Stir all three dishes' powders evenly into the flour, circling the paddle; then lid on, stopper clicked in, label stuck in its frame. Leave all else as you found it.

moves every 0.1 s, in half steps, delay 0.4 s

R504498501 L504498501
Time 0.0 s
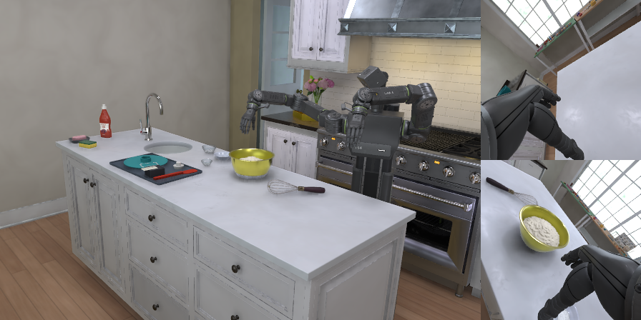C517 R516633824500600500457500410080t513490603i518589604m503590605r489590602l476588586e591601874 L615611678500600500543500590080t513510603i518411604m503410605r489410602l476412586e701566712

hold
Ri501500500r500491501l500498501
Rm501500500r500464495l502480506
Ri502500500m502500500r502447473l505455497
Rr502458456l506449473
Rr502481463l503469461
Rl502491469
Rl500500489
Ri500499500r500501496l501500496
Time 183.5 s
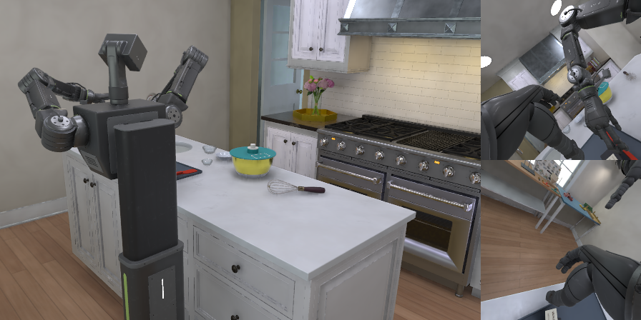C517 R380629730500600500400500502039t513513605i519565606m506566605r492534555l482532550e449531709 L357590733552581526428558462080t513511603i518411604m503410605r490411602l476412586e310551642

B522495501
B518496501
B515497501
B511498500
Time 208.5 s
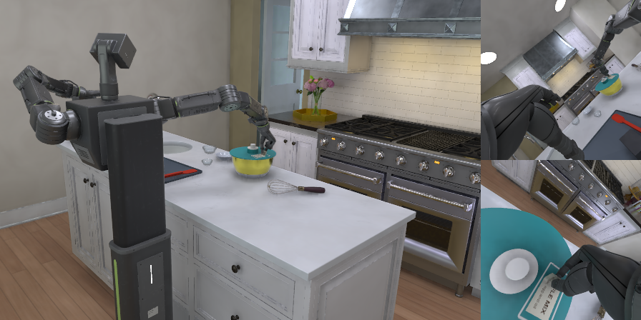C517 R530644758475596485585529543000t513532604i514543605m505538554r492535548l482535544e485568694 L342590753552581526428558462080t513511603i518411604m503410605r490411602l476412586e296551663

R493500491518494474500i498509500m500499505r500500503e498486486
R497500494513496482500r500500502l500500503e502498488
Rm500499503l500500502
Ri499500500m500500502r500499502l501500502
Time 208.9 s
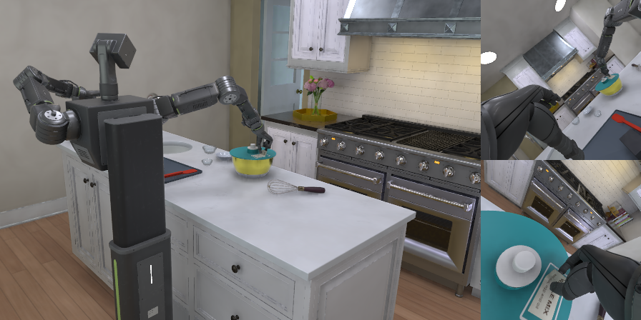C517 R529644758491599494588511547003t513527604i514549605m505538555r492535549l482535544e483559690 L342590753552581526428558462080t513511603i518411604m503410605r490411602l476412586e296551663

Ri499499500
Ri500498500
Ri500497500
R499502496i500497500
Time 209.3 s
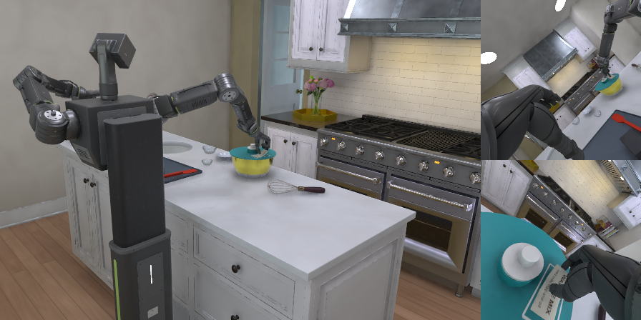C517 R528645758506600503586493550010t513524604i512559605m505536561r492534554l482533548e483557688 L342590753552581526428558462080t513511603i518411604m503410605r490411602l476412586e296551663

R499506496i500497500
R499508496
R500504498i500498500
hold
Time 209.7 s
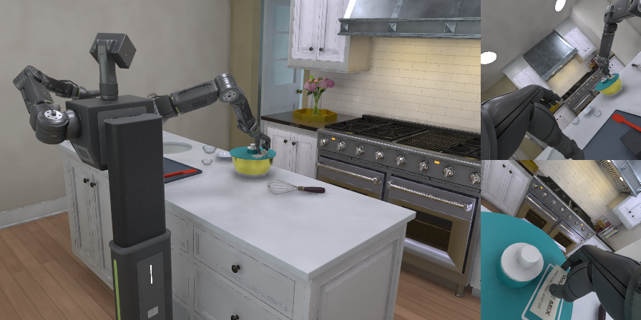C517 R529645758506600503586493550010t513524604i512558605m505536562r492534555l482533550e483557688 L342590753552581526428558462080t513511603i518411604m503410605r490411602l476412586e296551663

Rt500502500
Rt500507498i501493498m500500498r500501498l500500499
Rm500500497r500500497l500500498
hold
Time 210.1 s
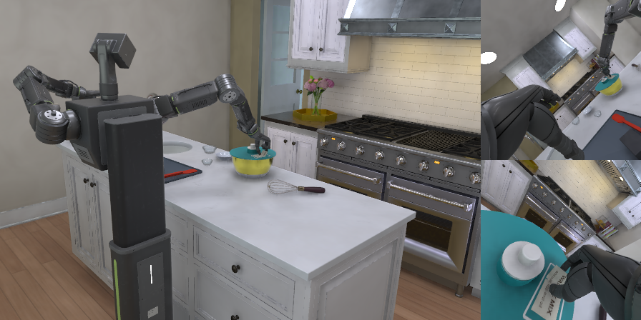C517 R528646758506600503586493550009t513524604i512556605m505536562r492534555l482533550e483558688 L342590753552581526428558462080t513511603i518411604m503410605r490411602l476412586e296551663

Rm500500497r500500498l500500498
Rm500500497r500500498l500500498
Rt499493502i499505502m500500502r500500502l500500501
R499500496i499505502m500500505r500499503l500500503
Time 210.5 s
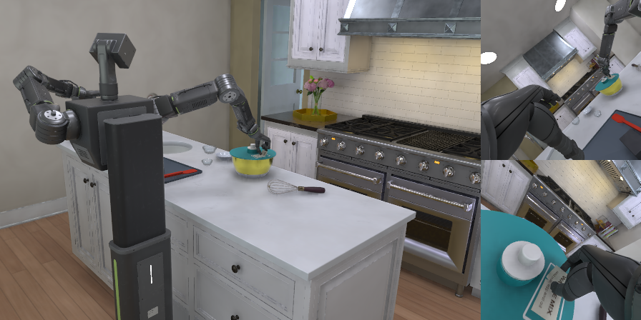C517 R529646758506600503586493550001t513529603i513551604m506536561r492534553l482533549e483558688 L342590753552581526428558462080t513511603i518411604m503410605r490411602l476412586e296551663

Rr500500502
Rt500495501r499500502
R501502496
Rt500494502
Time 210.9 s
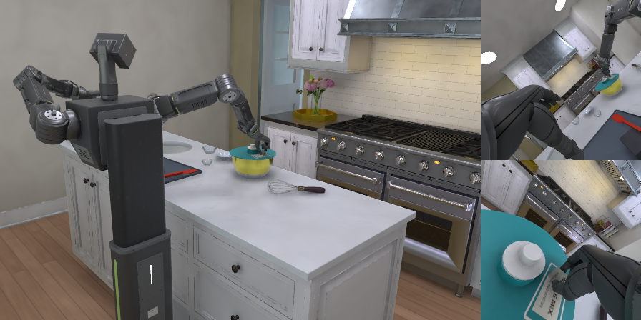C517 R528646758506600503586493550001t513530603i513550604m506536558r492534552l482533547e483558688 L342590753552581526428558462080t513511603i518411604m503410605r490411602l476412586e296551663

Rt500493502
R500498498t499493502
Rt499492502
hold
